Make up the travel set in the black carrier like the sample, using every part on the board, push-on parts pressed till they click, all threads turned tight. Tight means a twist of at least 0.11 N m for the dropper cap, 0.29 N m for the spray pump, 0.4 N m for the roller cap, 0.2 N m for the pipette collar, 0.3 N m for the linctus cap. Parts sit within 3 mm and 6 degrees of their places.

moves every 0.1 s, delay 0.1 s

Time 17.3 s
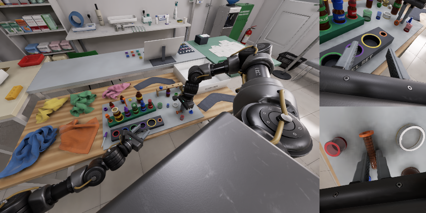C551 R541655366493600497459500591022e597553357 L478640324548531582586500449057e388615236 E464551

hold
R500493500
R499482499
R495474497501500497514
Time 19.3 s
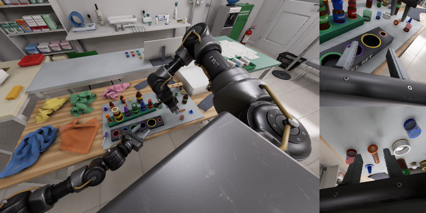C551 R529647362540590516462500593042e539543368 L479640324548531582586500449057e388615236 E464551

R509519503
R507516503
R505509502
R502503500
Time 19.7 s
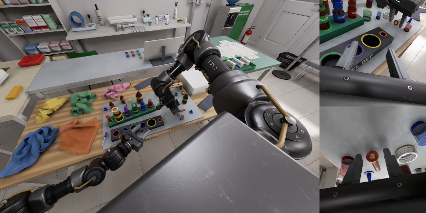C551 R532654363540590516462500593042e541547369 L478640324548531582586500449057e388615236 E464551

hold
hold
R499500500500500501475
hold
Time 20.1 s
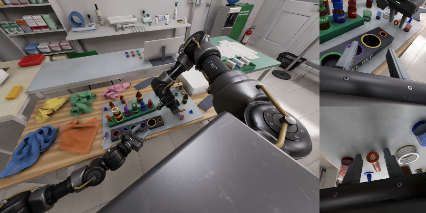C551 R532654363540590516462500593042e541548369 L478640324548531582586500449057e388615236 E464551

hold
hold
hold
hold
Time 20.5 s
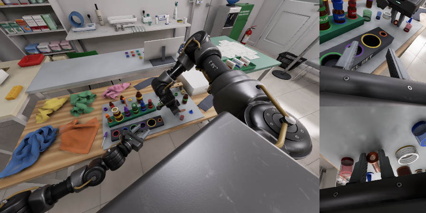C551 R532654363539590516462500593023e542548369 L478640324548531582586500449057e388615236 E464551

R500499500500500500493
R500499500500500500504
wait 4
R500486500
R500471499
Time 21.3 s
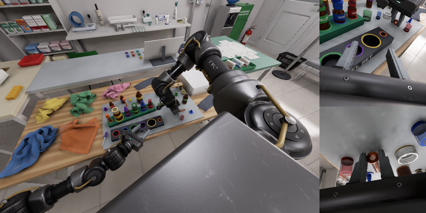C551 R532654363539590516462500593023e542546369 L478640324548531582586500449057e388615236 E464551

R496460496500500501500
R491461493499501504500
R483473490497502518500
R477486488494504533500
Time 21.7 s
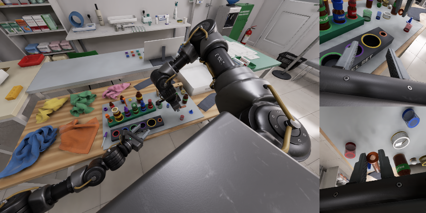C551 R530640362537592516462499593023e545537368 L478640325548531582586500449057e388615236 E464551

R472495484491505543500
R467496481489505547500
R463495480488505548500
R460492480487505549500
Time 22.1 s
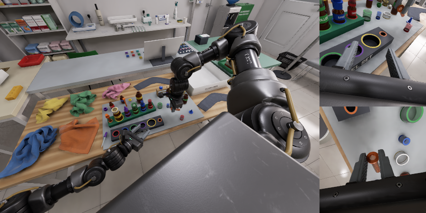C551 R516636354478598502472492596023e590544360 L478640324548531582586500449057e388615236 E464551

R463491480486504548500
R468490483486504544500
R476491488488503536500
R484493492491502526500
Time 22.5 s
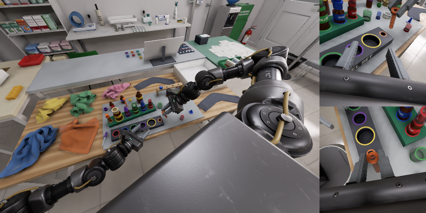C551 R502632346425565488481497598023e609557349 L478640324548531582586500449057e388615236 E464551

R492497496496501514500
hold
R500500500500500501500
R500500500
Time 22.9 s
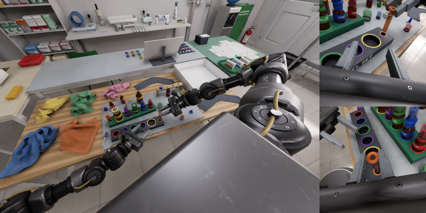C551 R499631344415550485482499598023e610559348 L478640324548531582586500449057e388615236 E464551

hold
hold
hold
R499500499
hold
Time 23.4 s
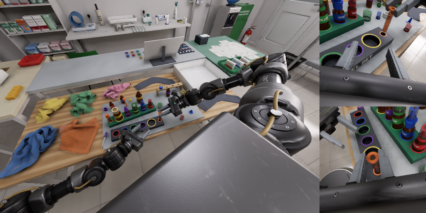C551 R499631344415550485482499598023e609559348 L478640324548531582586500449057e388615236 E464551

hold
hold
R500502499
R500504499499500500500
R500505499
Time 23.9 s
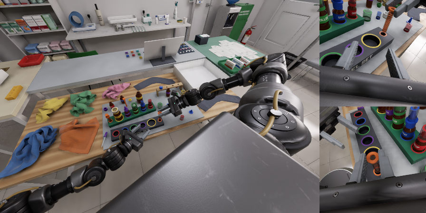C551 R499631344415550485482499598023e609559348 L478640324548531582586500449057e388615236 E464551

R500506500
R500506500
R500506499
R500506499
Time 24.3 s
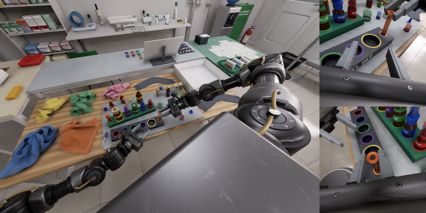C551 R499634344415550484482500598023e608560349 L478640324548531582586500449057e388615236 E464551

R500506500
R500506500
R500506500
R500506500
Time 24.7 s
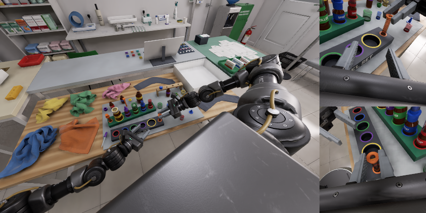C551 R499637344415550484482500598023e607561350 L478640324548531582586500449057e388615236 E464551

R500505500
R500503500
hold
hold
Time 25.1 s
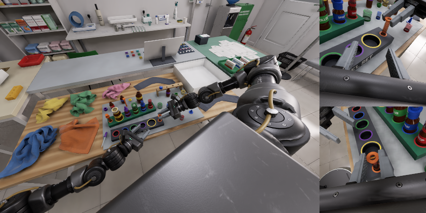C551 R499638344415550484482500598023e607562350 L478640325548531582586500449057e388615236 E464551

R500502500500500500512
hold
hold
hold
R505494500
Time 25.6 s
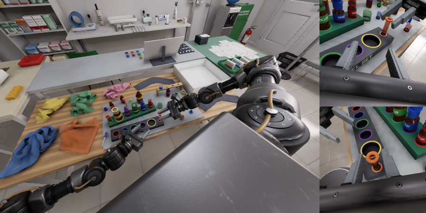C551 R499638344415550484482500598035e606562350 L478640324548531582586500449057e388615236 E464551

R514485502
R518472503
R514460503
R502459504500500498500
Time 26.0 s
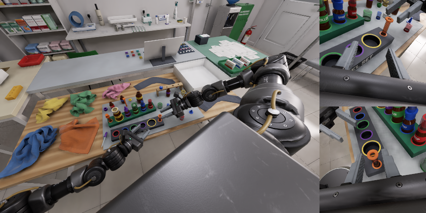C551 R504631345415550485482500598035e615557344 L478640324548531582586500449057e388615236 E464551

R489468506500500494500
R474482512501501488500
R460494519501502483500e452486541
R450501524501502478500
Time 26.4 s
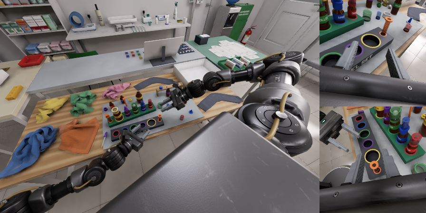C551 R498619349421559486484501599035e607553351 L478640325548531582586500449057e388615236 E464551

R445504527501502476500
R443504528502503475500
R444503527502504475500
R444502528503504474500e387466515
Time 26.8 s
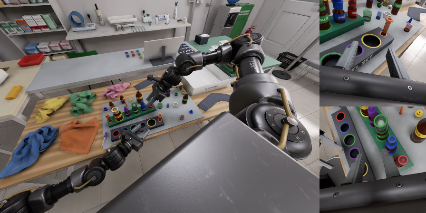C551 R479621358440579489487504599035e579545364 L479640324548531582586500449057e388615236 E464551

R444503528503504474500e383469501
R446503527503504476500
R449502525503504477500
R455504522503503479500e395493463
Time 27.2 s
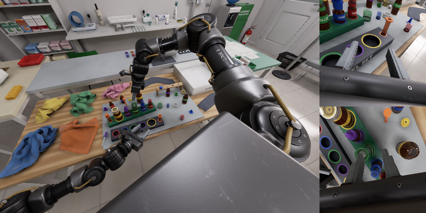C551 R454622371475597495495504600035e523532363 L479640324548531582586500449057e389615236 E464551

R462508519503503481500
R470513516504502485500
R481519509503501492500
R491521505
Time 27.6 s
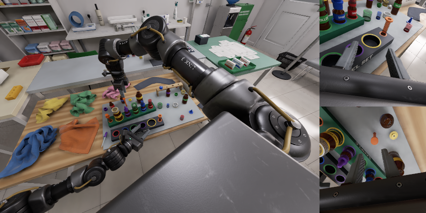C551 R439625378499600500500500600035e491538347 L479640325548531582586500449057e389615236 E464551

R499516503500500500500
hold
hold
hold
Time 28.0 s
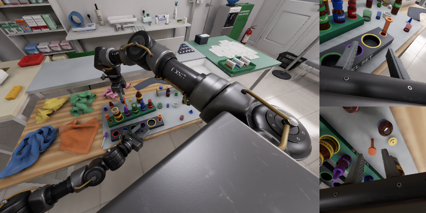C551 R437630378500600500500500600035e488541345 L478640324548531582586500449057e388615236 E464551

R500507500
R501515500e499515499
R501519499e498520500
R500516498e498517500
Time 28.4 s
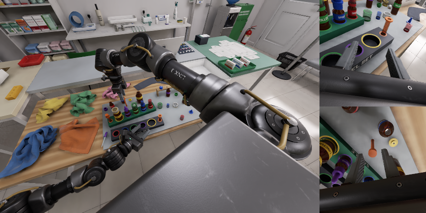C551 R437633379500600500500500600035e488544345 L478640324548531582586500449057e388615236 E464551

R500509499
hold
hold
R500500500500500500476
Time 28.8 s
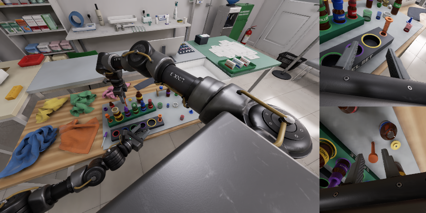C551 R437637378500600500500500600035e487548345 L478640324548531582586500449057e388615236 E464551

R500501500
hold
hold
hold
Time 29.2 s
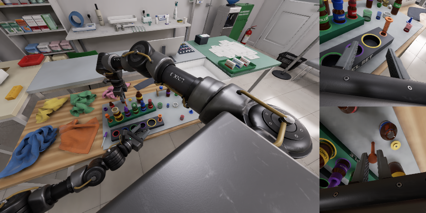C551 R437637378500600500500500600017e487548345 L478640324548531582586500449057e388615236 E464551

hold
R500500500500500500493
R500500500500500500504
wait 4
R500487500
R500472500
R501454500
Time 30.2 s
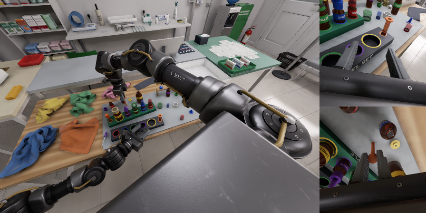C551 R437632378500600500500500600017e488544345 L479640324548531582586500449057e388614236 E464551

R502445499
R506445497
R512457493499498499500
R523472488499495500500
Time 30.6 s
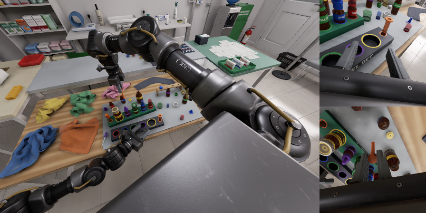C551 R439613377500600500500500600017e491533346 L479640325548531582586500449057e388615236 E464551

R534484482500491500500
R546492476500488500500e558477526
R554497471499486500500e559477521
R557500467499486500500e559481518
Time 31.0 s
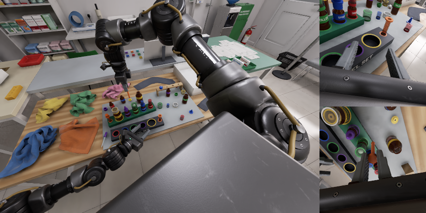C551 R457607368500600501483499599017e515519356 L478640324549531582586500449057e388614236 E464551

R557501467499487500500e555488514
R557500468499487499500
R557501469499486499500
R555500469499486499500
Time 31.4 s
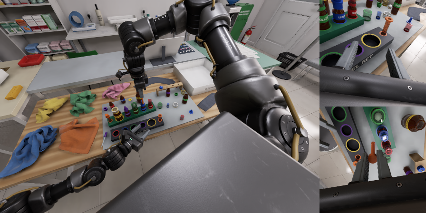C551 R477607357500600501467499595017e532515361 L478640324549531582586500449057e388614236 E464551

R554502470499487499500
R544508476499490499500
R532516482499492500500
R519523489e508513504
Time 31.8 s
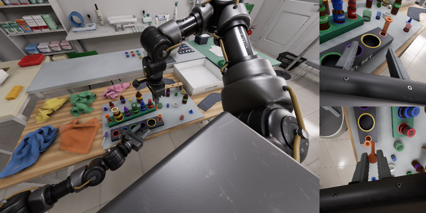C551 R498610345500600500451500587017e551517364 L478639325548531582586500449057e388614236 E464551

R508524495
R502515498
hold
R500500500
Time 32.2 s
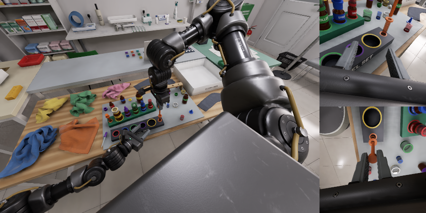C551 R500616344500600500450500587017e552520364 L479640324548531582586500449057e388614236 E464551

hold
hold
R500501500
R500503500
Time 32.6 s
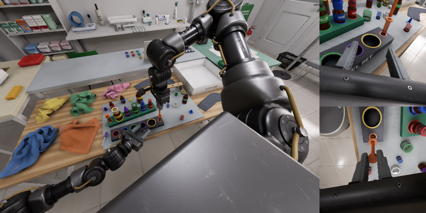C551 R500616344500600500450500587017e551521365 L479640324548531582586500449057e388615236 E464551

R501505500
R501506500
R500506499
R500506499
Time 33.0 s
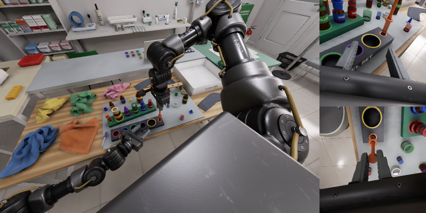C551 R500619344500600500450500587017e551522365 L478640324548531582586500449057e388615236 E464551

R500506500
R500505500
R500500500
hold
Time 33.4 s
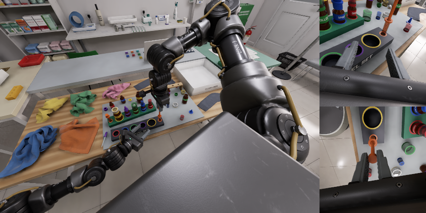C551 R500620344499600500450500587017e551524366 L478640325548531582586500449057e388615236 E464551

hold
hold
hold
hold
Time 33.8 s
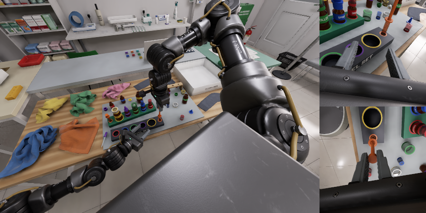C551 R500620344500600500450500587017e551523366 L478640325548531582586500449057e388615236 E464551

R500509500
R500519500
R501526500
R500525501
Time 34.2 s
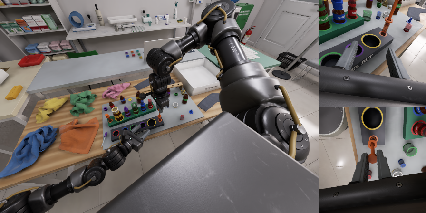C551 R501626344500600500450500587017e549528367 L478640324548531582586500449057e388615236 E464551

R500523500500499500500
R500519499
R500513499500500500500
R500508499
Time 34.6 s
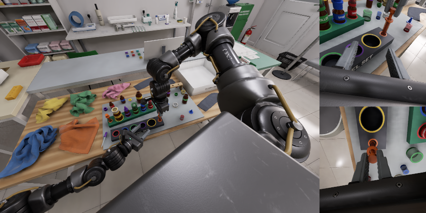C551 R501633344500600500449500586017e548533368 L478640324548531582586500449057e388615236 E464551

R500504500
hold
hold
hold
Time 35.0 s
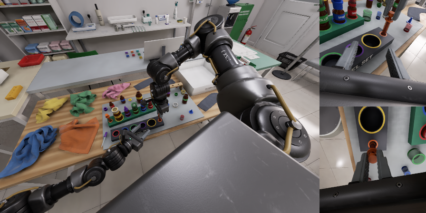C551 R501635344500600500450500586017e547535368 L478640324548531582586500449057e388615236 E464551

R500500500500500500512
hold
hold
hold
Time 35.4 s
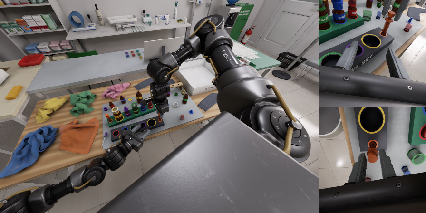C551 R501635344500600500450500586029e547535368 L478640324548531582586500449057e388615236 E464551

R499498500
R499486500
R497474502500501500536e503478496
R493471508500507500500
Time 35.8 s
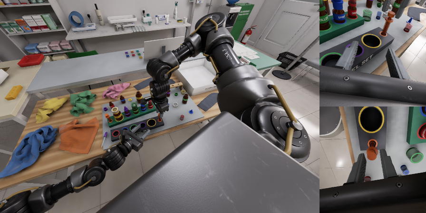C551 R500630344500600500450500587043e548531367 L478640324548531582586500449057e388615236 E464551

R488475515500516500500
R479484526500529500500
R470492536500540500500
R465498542500546500500
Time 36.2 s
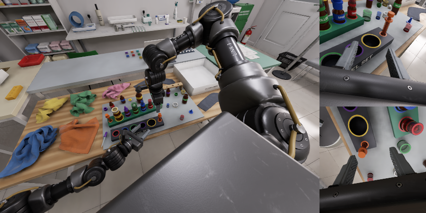C551 R494622352500600500477500597065e547526366 L478640325548531582586500449057e388615236 E464551

R463500544500547500500e472506499
R463500545501547500500e468507498
R463500544501547500500e464508496
R462500545501548500500
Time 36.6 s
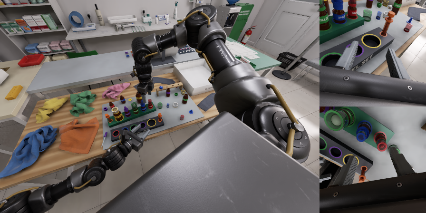C551 R477622372500600499551500586065e533530365 L478640324548531582586500449057e388615236 E464551

R464501543501547500500
R468503538501543500500
R475506531501536500500
R484513521501522500500
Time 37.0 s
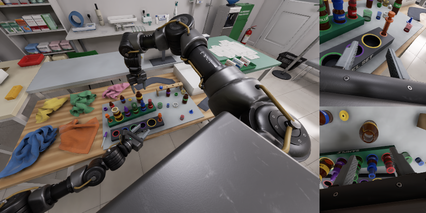C551 R464623388500600499591500542065e516536361 L479639324548531582586500449057e388614236 E464551

R492518511501509500500
R498514504
R499506501
hold
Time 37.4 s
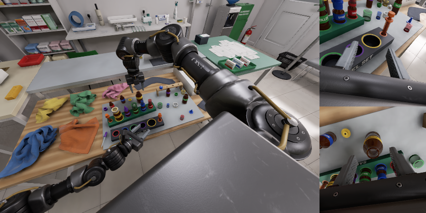C551 R461628391500600500594500534065e511540360 L478639324548531582586500449057e388614236 E464551

hold
hold
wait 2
R501499500
hold
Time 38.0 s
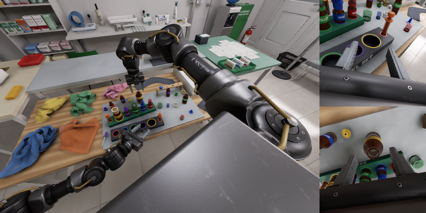C551 R461628391500600500594500535065e511540360 L478639324548531582586500449057e388614236 E464551

hold
R500500500
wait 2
R501510498
R501521497
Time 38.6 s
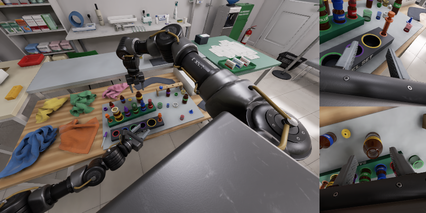C551 R461629391500600500594500535065e512541360 L478639325548531582586500449057e388614236 E464551

R501528498
R500529500
R500528500
R500524500
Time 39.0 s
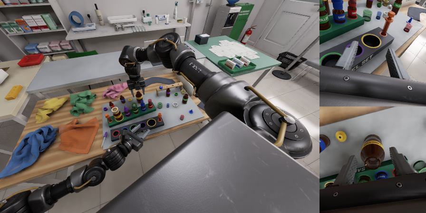C551 R462641390500600500594500535065e510549360 L478639324548531582586500449057e388614236 E464551

R500514500
hold
hold
R500500499500500500475
hold
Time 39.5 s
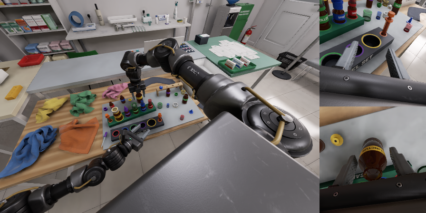C551 R462644390500600500594500535065e510551360 L478639324548531582586500449057e388614236 E464551

hold
R500500500
hold
hold
R500500500500500500493
R500500500500500500504
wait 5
R500486500
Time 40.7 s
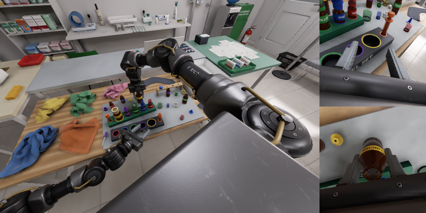C551 R462644390500600500594500535046e510551360 L478639324548531582586500449057e388614236 E464551

R500471500
R500452500
R501442499
R502441496e508456498
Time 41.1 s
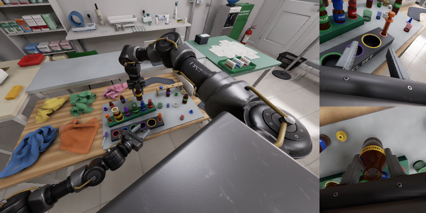C551 R462634390500600500594500535046e512544360 L479639324548531582586500449057e388614236 E464551

R504450490500499500500e513458498
R510464480500495500500e521465501
R516479469500490500500e529471503
R523491456500486500500e533476504
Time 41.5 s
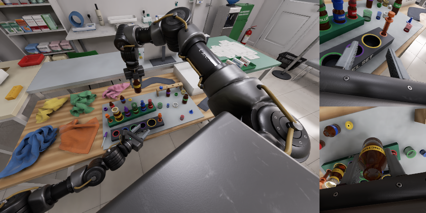C551 R464613384500600501592500539046e521525361 L479640324549531582586500449057e388615236 E464551

R527497446499483500500
R529500441499482500500
R529500441499483500500
R529501442499483499500
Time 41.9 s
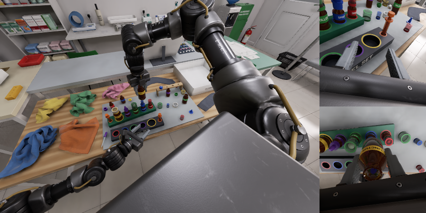C551 R475611363499600501581500559046e534520363 L478640324549531582586500449057e388614236 E464551

R528503444499483499500e512495500
R522510455499486500500e504500500
R515519467499490500500
R508528481
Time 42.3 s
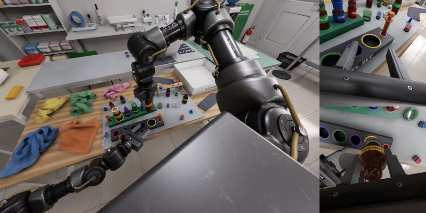C551 R486614343500600501566500575046e537521364 L478640325548531582586500449057e388614236 E464551

R503533492500498500500
R501535498
R500535499e494532506
R500531499
